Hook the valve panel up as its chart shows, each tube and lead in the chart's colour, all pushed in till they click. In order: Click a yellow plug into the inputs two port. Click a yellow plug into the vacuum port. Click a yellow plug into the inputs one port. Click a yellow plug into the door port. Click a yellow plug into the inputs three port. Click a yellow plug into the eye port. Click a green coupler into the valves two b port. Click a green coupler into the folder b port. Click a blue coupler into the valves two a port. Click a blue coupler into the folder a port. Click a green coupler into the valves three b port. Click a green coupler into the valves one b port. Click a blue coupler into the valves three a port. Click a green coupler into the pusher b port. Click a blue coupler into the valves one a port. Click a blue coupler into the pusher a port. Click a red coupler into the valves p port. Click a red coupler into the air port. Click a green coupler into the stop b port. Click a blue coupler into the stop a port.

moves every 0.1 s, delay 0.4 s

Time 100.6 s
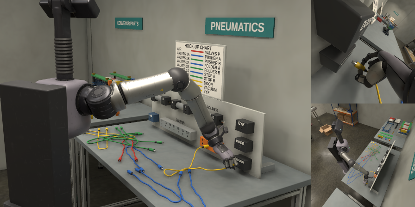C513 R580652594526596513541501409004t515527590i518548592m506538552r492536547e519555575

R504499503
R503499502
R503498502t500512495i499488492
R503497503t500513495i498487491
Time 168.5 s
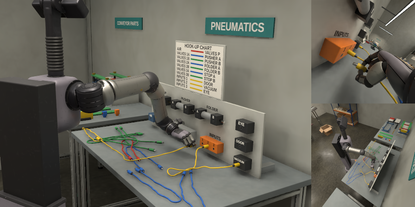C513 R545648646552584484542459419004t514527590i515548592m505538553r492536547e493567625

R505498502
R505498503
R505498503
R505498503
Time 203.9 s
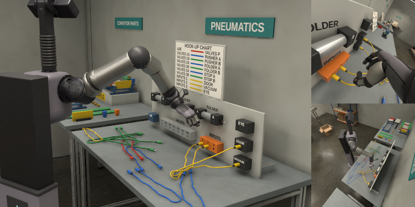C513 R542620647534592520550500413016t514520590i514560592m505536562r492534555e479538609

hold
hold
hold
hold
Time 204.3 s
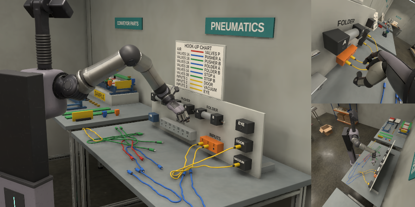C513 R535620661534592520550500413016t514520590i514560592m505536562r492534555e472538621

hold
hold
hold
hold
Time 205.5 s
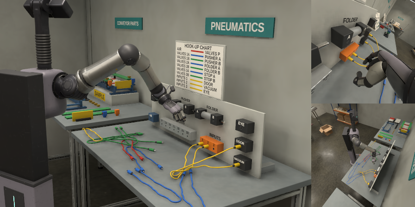C513 R528621665533592522555500417016t514520590i514560592m505536562r492534555e471536622

R442508535501485499500
R443508535501485500500
R443508535501486500500
R443508535501486500500
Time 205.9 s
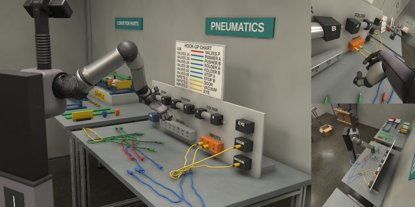C513 R510623676530591528568500426016t514520590i514560592m505536562r492534555e470533629

R442507535501485500500
R442508535502485500500
R443507535502485500500
R443508535502486500500
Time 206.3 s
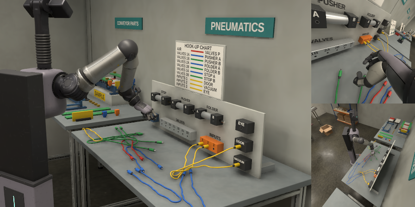C513 R491626688526591534579500439016t514520590i514560592m505536562r492534555e469533641

R443508535501485500500
R442508535501485500500
R442508535501485500500
R442508535502486500500
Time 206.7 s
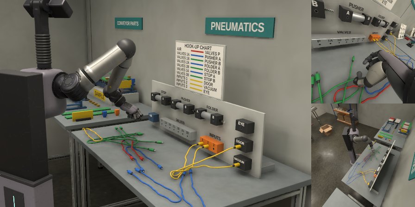C513 R471629701520590539589500454016t514520590i514560592m505536562r492534555e465534657

R443508535502486500500e472514539
R443507535502485500500e471515536
R443507535501485500500
R443507535501485500500
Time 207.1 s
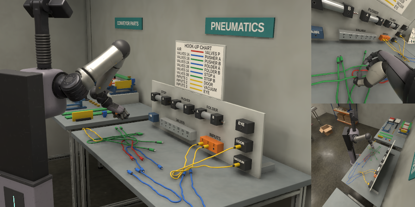C513 R452632713514589543595500469016t514520590i514560592m505536562r492534555e456537673

R443508535502486500500
R443508535502485500500
R443508534502485500500
R444508534502485500500
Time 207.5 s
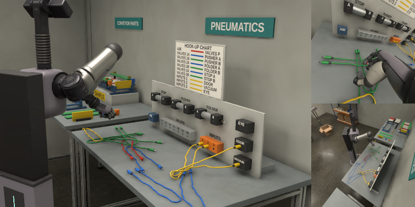C513 R432634725507588546599500486016t514520590i514560592m505536562r492534555e446542685

R446509533502486501500
R449511531502486501500e478528516
R459517525501487501500e488536514
R471523518501489500500e498540511
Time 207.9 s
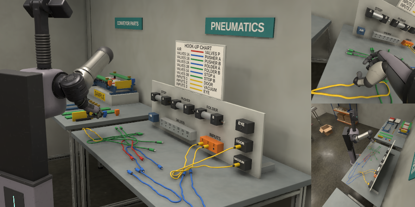C513 R410638739498588548600500505016t514520590i514560592m505536562r492534555e433547694

R485524510501492500500e503534507
R493521504501494500500e505527504
R498513501
R500506499
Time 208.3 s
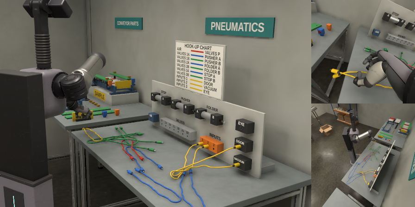C513 R396642748491587548598500519016t514520590i514560592m505536562r492534555e427558699

hold
hold
hold
hold
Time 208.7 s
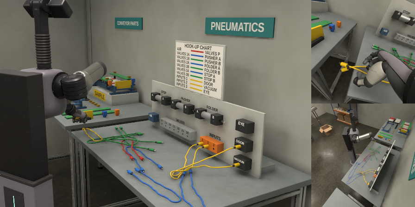C513 R393649749488587548597500525016t514520590i514560592m505536562r492534555e428565700

hold
hold
R501500499
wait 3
R499502504498500500500
R499504510496500499500
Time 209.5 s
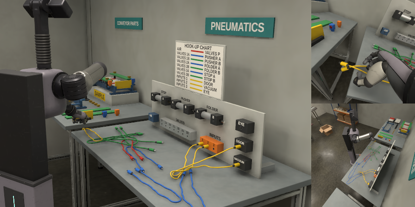C513 R394649749487587548597500525016t514520590i514560592m505536562r492534555e429565700

R499509519492500498500e497514502
R499513526489500497500e495525503
R499516531486500497500e491532504
R499518532486500497500
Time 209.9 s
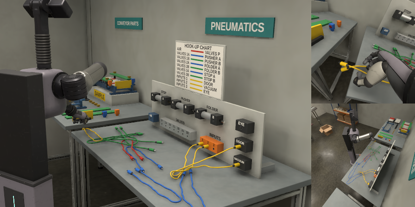C513 R394650750488587547597500525016t514520590i514560592m505536562r492534555e428565700

R499518527488500497500e486537501
R499518520491500497500e487537499
R500518511494500498500
R501517505
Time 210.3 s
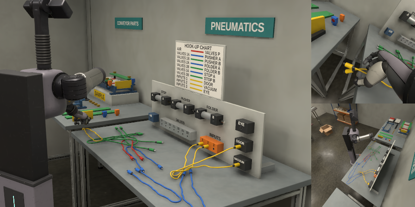C513 R394655760491594533597500525016t514520590i514560592m505536562r492534555e425575701

R500514502
R500509500e498511499
R500505500
hold
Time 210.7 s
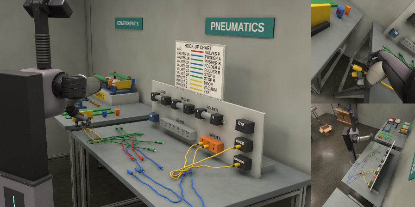C513 R394662765493597524597500525016t514520590i514560592m505536562r492534555e421585701

hold
Rt500504500i500495500
hold
Ri501495500
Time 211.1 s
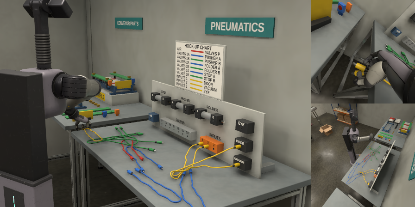C513 R394664765493597525597500525016t514520590i514560592m505536562r492534555e421588700

Rt501502500i501495500
Rt501502500i501495500
Rt500502500i500495500
Rt500503500i501495500
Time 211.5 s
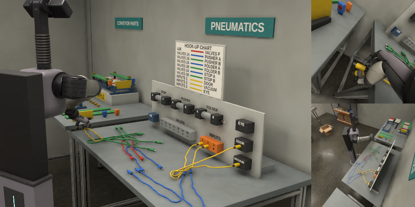C513 R394664765493597525597500525010t514523590i515554592m505536562r492534555e421588700

Rt500503500i501495500
Rt500499500i500499499
Rt501508496i502491494m500500499r500500499
Rt502517489i503483487m500500497r500500497
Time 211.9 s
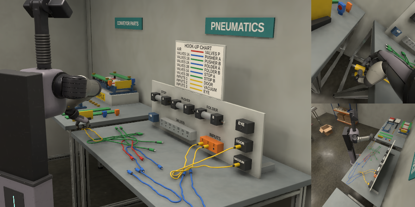C513 R394664765493597525597500525005t515526591i515549592m505536562r492534555e421588700

Rt503524484i504479482
Rt502522486i503480484m500500497
Rt502519489i503482487m500500497r500500498
Rt501515492i502485492r500500498
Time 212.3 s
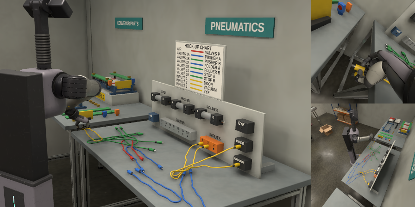C513 R394664765493597525597500525004t515526591i517548592m505536561r492534554e421588700

Rt501512493i502488493m500500497r500500498
Rr500500498
Rm500500498r500500498
Rm500500498r500501498
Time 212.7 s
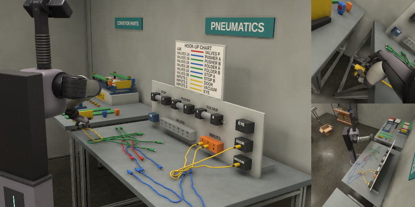C513 R394664765493597525597500525004t515526592i516548592m505536557r492534551e421588700

hold
R500499499
R500496498501500500500m500501499r500501499
R500492497502500501500
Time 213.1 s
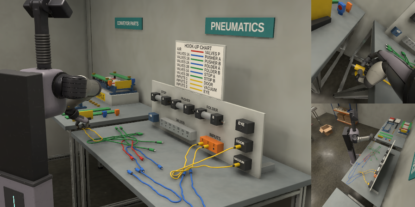C513 R394664765493597525597500525004t515526591i516548593m505536555r492534549e421588700

R500487495503499501500
R501484492504499501500
R502484487505498501500
R503488481507498502500
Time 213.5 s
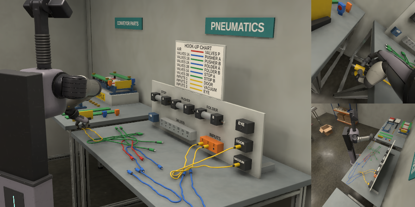C513 R394663765493596526597500525004t515526591i516548593m505537553r492536548e422587700

R504492474508497502500
R505496468510496503500
R505499465510496503500t502515492i502485490r500501499
R506501465510496503500t502517490i503483488
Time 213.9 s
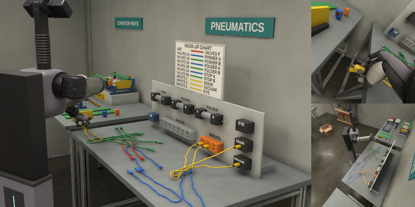C513 R394658761491595531596500527004t515526591i516548593m505537553r492536548e428582700

R505503468508497503500t502520488i503481486
R504505472506498503500t502519489i504482487
R503506478504499502500t501515492i503486491m500501499
R502506484503499501500t501510495i502491494
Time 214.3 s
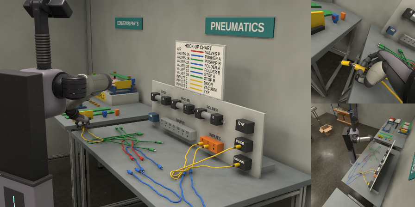C513 R396657751486590542595500531005t515526591i516548592m505537553r492536547e436579698

R500505491t500503498i501497498m500499500
R500505496t500499500i500501500m500499501
Rt500498500i499502500
R499503499t500496500i499504500
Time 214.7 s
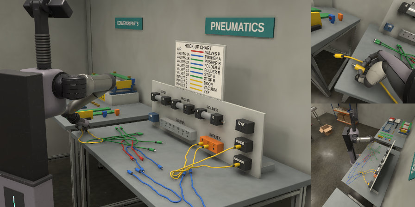C513 R397659742483586547594500534005t515526591i516548592m505538552r492537547e440580696

Rt499495500i499504500
Rt499496500i499507500m500499504r500499504
Rt499499500i499504500m500499506r500497505
Rt500505500i501494500m500500508r500498508
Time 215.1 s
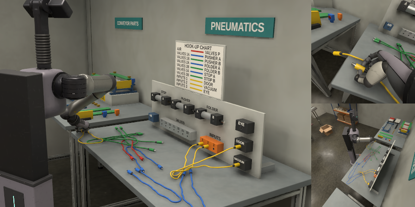C513 R398660742483586547594500534008t515524591i515550592m505537553r492537547e440580696

Ri500494499r500499506
Rt500505499i501494499
Rt500500499i500498499
Rt501506497i502492496m500500499r500500499
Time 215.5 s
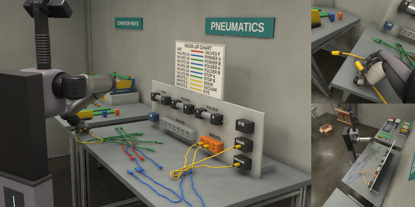C513 R397661742483586547594500534011t514521591i515554592m505536559r492534552e440581696

Rt501511495i502488493m500500497r500500497
Rt501512495
Rt501511495i502489494m500500497r500500498
Rt501512495m500500497r500500498
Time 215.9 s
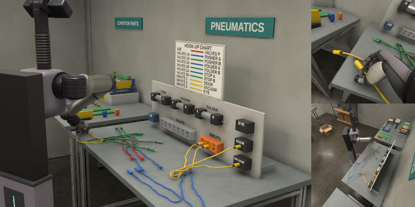C513 R397661742483586547594500534006t515525590i516549591m505537562r492534555e440581696

Rt501513494i502488493r500500498
Ri502487493m500500497r500500498
Rt501514493i502487492r500500498
Ri502486491m500500498r500500498
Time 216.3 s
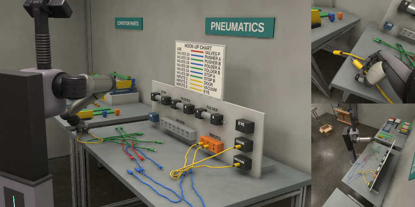C513 R397661742483586547594500534003t515527590i516547591m505537558r492534552e440581696

Rt502514492m500500498r500501498
R500498500m500501498r500501498
R500495499500501500500t502516492i503485491
R502489498500503500500
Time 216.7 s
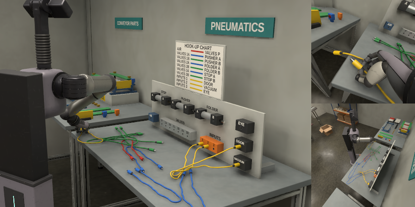C513 R397661742483586547594500534002t514527590i516547591m505537555r492534550e440581696

R505482495500505500500r500501499e508494497
R510476492500509500500
R514472489500513500500
R517469486500516500500
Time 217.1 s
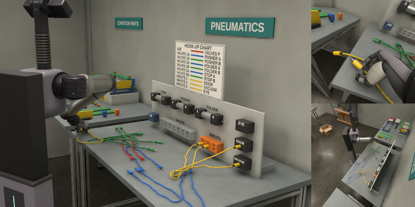C513 R398659741483586547595500533003t514527591i516546592m505538553r492535548e441580696

R518469485500518500500t503518490i503484489
R518469485500519500500t503520488i504482487
R517472485500519500500t504522486i505480485e504482497
R516475486500520499500t504524484i505479483e498474500
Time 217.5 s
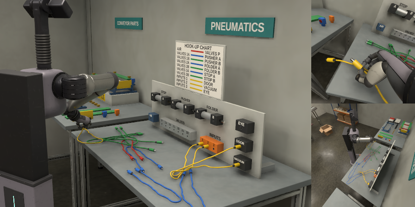C513 R402651738489586549598501520003t514527591i516546592m505538553r492536547e445576695

R513478486500522499500t504525483i505478482e490471503
R511481487499523500500e487471503
R511483487499524500500e486471502
R511484487499524500500e485470501
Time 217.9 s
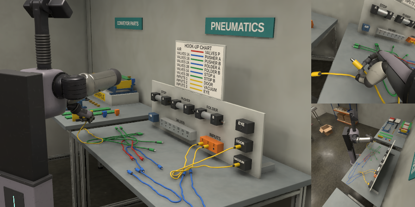C513 R409640733502586551600501494002t514527591i516546591m505538553r492536547e447570693

R511484487500525500500t504523485i505479484e484470500
R510484487500525500500e485470498
R510484487500524500500t504521487i504481486e486471496
R511484487499524500500t503517491i503484490m500500499r500501499e490476495
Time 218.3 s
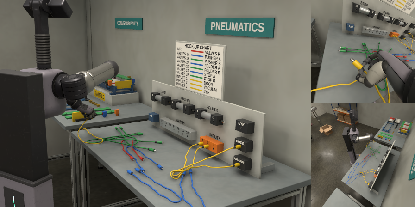C513 R413635729514587548595501470002t513528591i516546592m505538553r492536547e443560694

R511484488500524500500t503514493i503487493
R511484488500524500500e501488495
R511485488500523500500i503487492e500487494
R509487490499520500500e498486495
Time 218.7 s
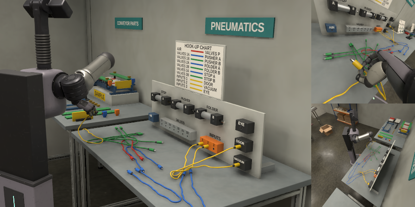C513 R417630724527587542583501444002t513527591i516546592m505538553r492536547e438550693

R507490492499515500500
R503493495500510500500
R502496497
hold
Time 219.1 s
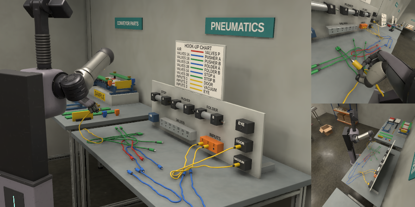C513 R422625720538587533565501424003t513527591i515546592m505538552r492537546e438545691

hold
hold
B498497500
B494490500
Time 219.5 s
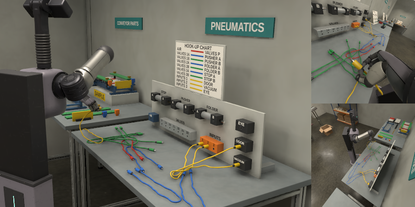C513 R423623718540587530558501418003t513527591i515546592m505538552r492537546e439544690

B488480500
R501499497500500500500 B482469500
B476459500
B471452501
B467447501
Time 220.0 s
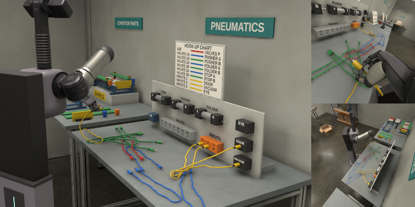C513 R424623715540587529558500418003t514527591i515546592m505538552r492537546e441544686

B466443501
B465442500
B466443500
B468447500
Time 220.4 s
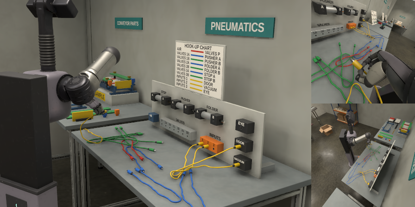C513 R435623695540587529558500419003t514527591i515546592m505538552r492537546e451544667

B472453501
B476460500
B482469500
B488480500
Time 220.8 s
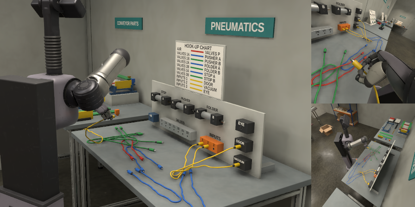C513 R450623668540587529558501419003t514527591i515546592m505538552r492537546e464544643

B495491500
hold
hold
hold
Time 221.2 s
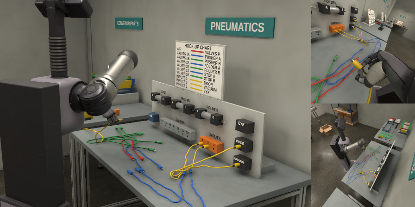C513 R456623657540587530558501419003t514527591i515546592m505538552r492537546e471544629

hold
hold
hold
hold
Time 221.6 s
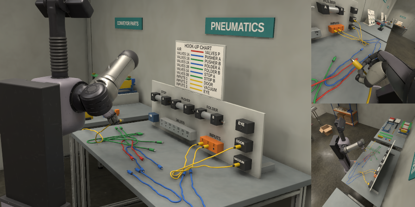C513 R456623657540587529558500419003t514527591i515546592m505538552r492537546e471544629

R500502497500503500500
R502504492499506499500
R505509485499512499500
R507513480500517499500
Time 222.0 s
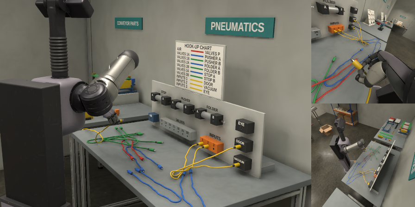C513 R456623657540587529558501419003t514527591i515546592m505538552r492537546e471544629

R509517476500521500500
R510518473500523500500
R511518472500523500500
R510518472500523500500
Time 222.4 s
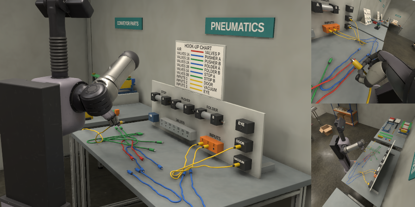C513 R458626652545586523546500411003t514527591i515546592m505538552r492537546e473546629

R510518472500523500500
R510519472500524500500
R511519472500524500500
R511519472500523500500
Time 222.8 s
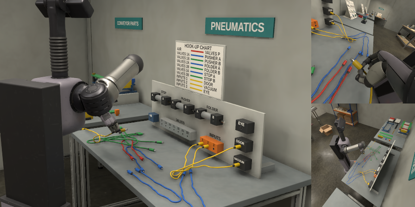C513 R461632643549586512523500403003t514527591i515546592m505538552r492537546e478549628

R511518472500523500500
R511518473500523500500
R510519474500523500500
R508521476500522501500
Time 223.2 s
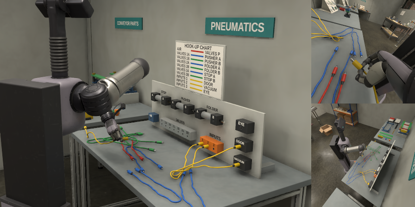C513 R465639633550586498495500400003t514527591i515546592m505538552r492537546e485553625

R504525483500518501500
R499529491500513500500
R494531499500508500500
R492530503t502516492i503486491m500500501r500499501
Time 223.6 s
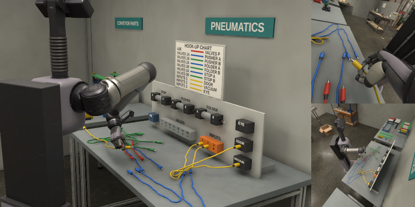C513 R469645624548586484469500405003t514527591i515546592m505538552r492537546e492557621

R494523504500501500500t503518490i504484489
R497515502t503521488i504482487
Rt503517491i503485490
R499502500t503515493i503487492r500500499
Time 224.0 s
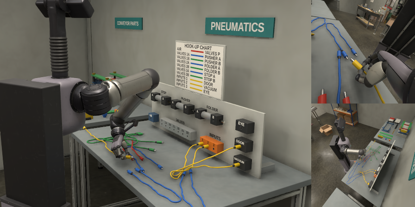C513 R468656622545587478457500410003t514527591i515546592m505538552r492537546e493565622

hold
hold
hold
hold
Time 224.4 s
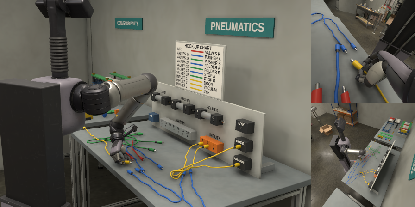C513 R467660623545586478457500410003t514527591i516546592m505538553r492536547e491568623

R498500500
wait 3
Rt502514493r500500501
Rt501508495i501495495m500500502r500499503
Rt500496499i499509499m500500504r500498505
